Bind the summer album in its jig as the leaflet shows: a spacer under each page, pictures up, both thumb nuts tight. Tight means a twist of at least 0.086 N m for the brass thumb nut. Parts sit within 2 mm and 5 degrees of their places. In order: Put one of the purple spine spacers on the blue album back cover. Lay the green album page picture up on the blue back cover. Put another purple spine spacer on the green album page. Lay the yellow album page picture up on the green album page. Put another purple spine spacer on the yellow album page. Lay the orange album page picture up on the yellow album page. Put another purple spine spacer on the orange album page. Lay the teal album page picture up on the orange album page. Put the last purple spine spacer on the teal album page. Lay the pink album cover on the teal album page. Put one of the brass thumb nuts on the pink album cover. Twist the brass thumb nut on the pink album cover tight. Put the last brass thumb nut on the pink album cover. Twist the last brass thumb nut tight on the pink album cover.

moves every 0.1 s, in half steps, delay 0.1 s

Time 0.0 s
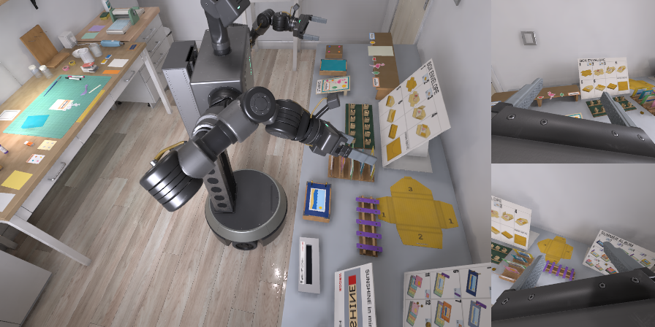C552 R557638362587550493516460410110e448615331 L571675583590509458457521412110e465712621

hold
R500494500 L500496500
R500482500e500482500 L500482500e500482500
R500466500e500466500 L500466500e499464498
R500452500e500452500 L500450500e501450502
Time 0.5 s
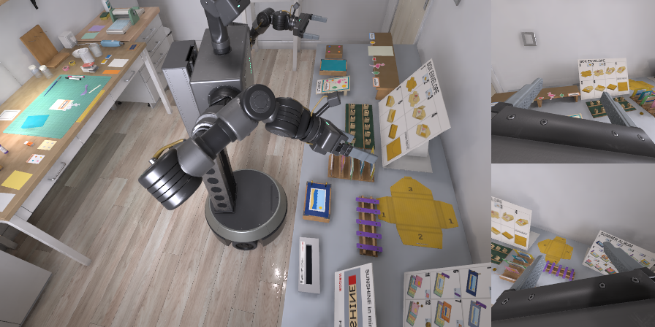C552 R557635362587550493516460410110e448613332 L571673583591509458457521412110e465711621

R500444500e498448504 L500444500e504446507
R500448500e499450503 L500448500e503450505
R500452500e498452501 L500452500e501454502
R500458500e500456500 L500458500e499458498
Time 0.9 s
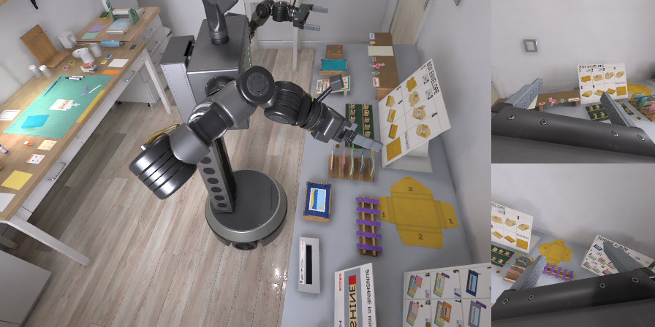C552 R557625362587550493516460410110e448603332 L571662583591509458457521412110e465700622

R500456500e500456500 L500456500e499456498
R500464500e502464496 L500466500e496464493
R500478500e504476495 L500480500e495478492
R500494500 L500494500
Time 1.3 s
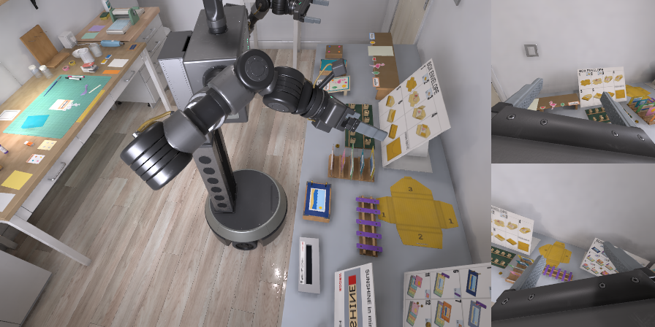C552 R557617362587550493516460410110e448595332 L571654583590509458457521412110e465692621

hold
hold
hold
hold
hold
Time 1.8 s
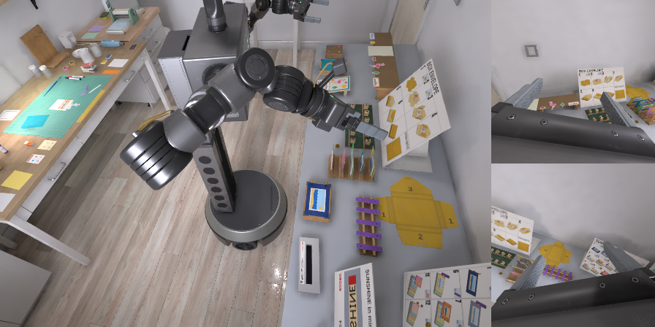C552 R557617362587550493516460410110e449594331 L571654583590509458457521412110e465691621

B500500496
B500500490
B500500482
B500500475
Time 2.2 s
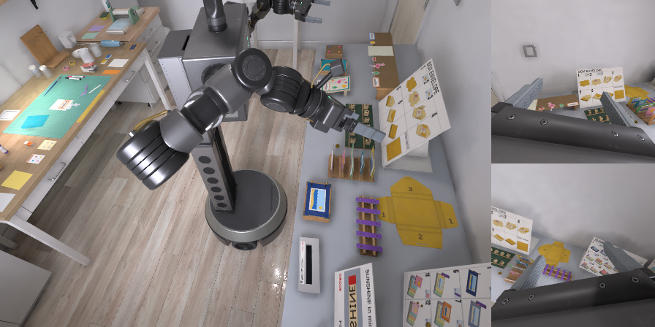C552 R555617361586550492514460409110e447594331 L573654581590509457456521413110e466691621

R496500498 B500500469
L501498497 B500500463
B500500456
B500500450
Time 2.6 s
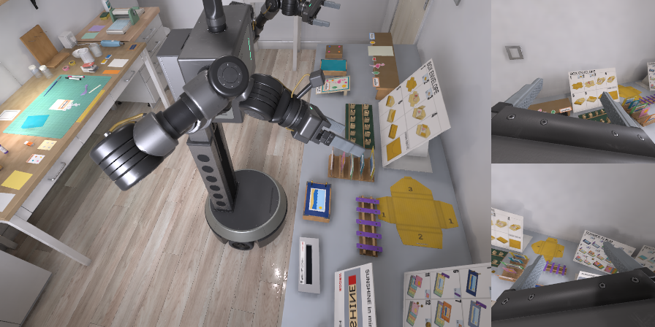C552 R542617351585550484506460408110e434594332 L581654569585509449448521417110e478691619

R499498498 L499500498 B500500446
B500500440
B500500435
B500500430
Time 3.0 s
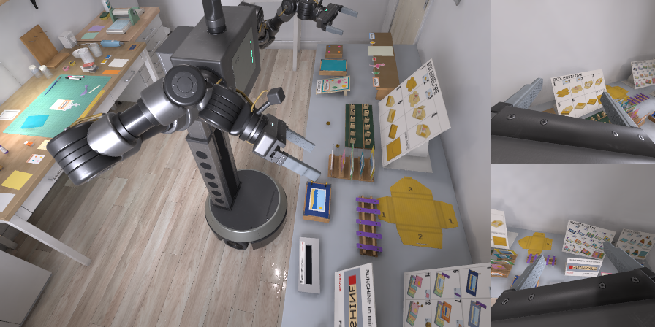C552 R520617338582550470491460409110e411594336 L594654547576509435435521427110e499691613

B500500425
L502500499 B500500422
R497500499 B500500419
B500500417
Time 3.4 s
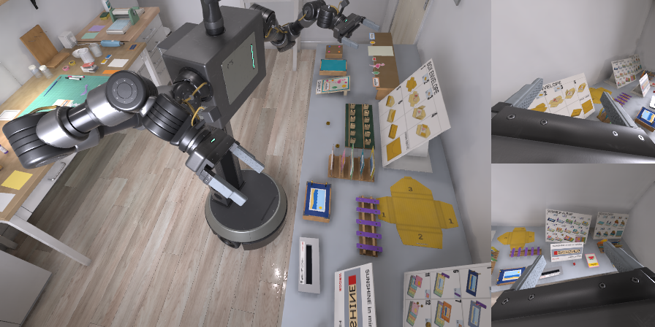C552 R487617326573550453471460413110e381594348 L604654514560509421421521442110e525691600

B500500415
B500500413
B500500412
B500500410
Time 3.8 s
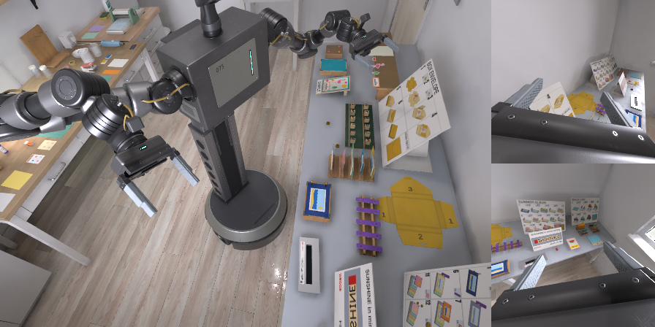C552 R447617322560550437451460422110e350595368 L607654475539509408409521464110e551691578

B500500410
B500500409
B500500412
B500500413
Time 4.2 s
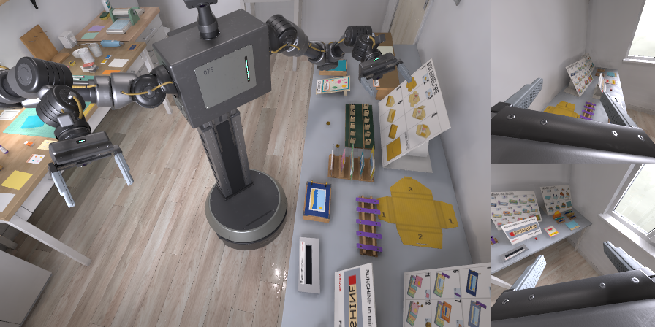C552 R406617328541550424433460438110e324595398 L600654435514509401403521488110e572691549

B500500414
B500500417
B500500421
B500500423
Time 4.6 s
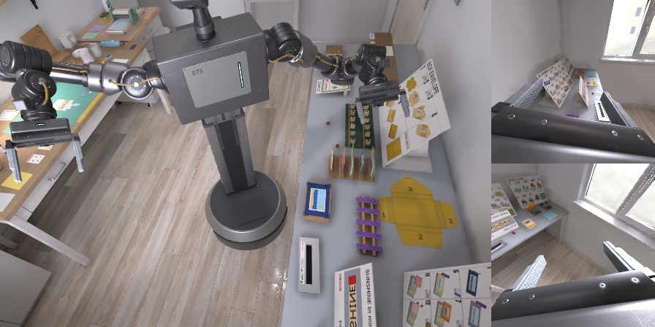C552 R370617343522550416420460456110e307595431 L584654400490509401403521512110e584691517

B500500427
B500500432
B500500437
R502500499 L501500502 B500500440
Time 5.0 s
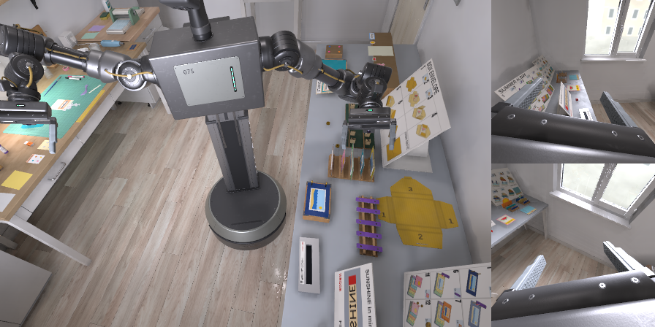C552 R343617362504550413412460473110e299595462 L564654375470509405407521531110e589691488

R502500499 B500500446
B500500452
B500500459
R502500499 L501500502 B500500465
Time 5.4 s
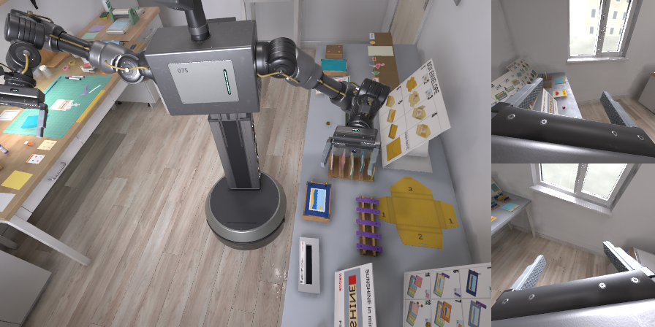C552 R326617380491550414409460487110e298594486 L547654359456509411413521545110e588691466

B500500471
L503500501 B500500478
R502498499 B500500484
R503498498 L503500501 B500500492
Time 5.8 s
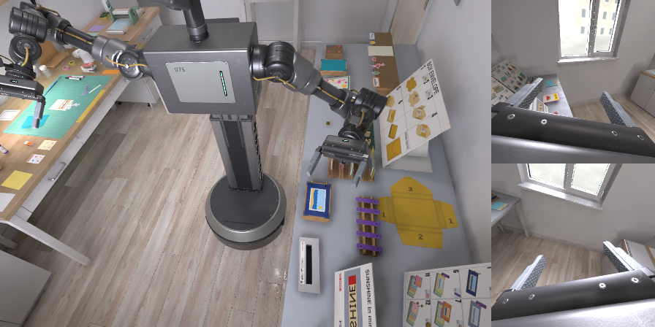C552 R318617390484550415408460494110e299594500 L537654352449509414417521552110e586691454

B502500497
R502500499 B511500500
B524500500
B538500500
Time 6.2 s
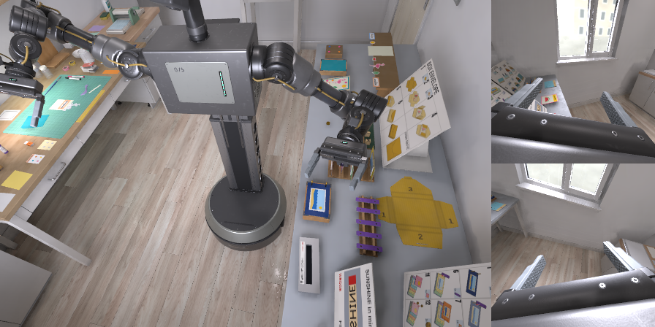C552 R318616389483549415408460495110e299594500 L536654350448508415417521552110e585691450

B549500500
B558500500
B564500500
B566500499
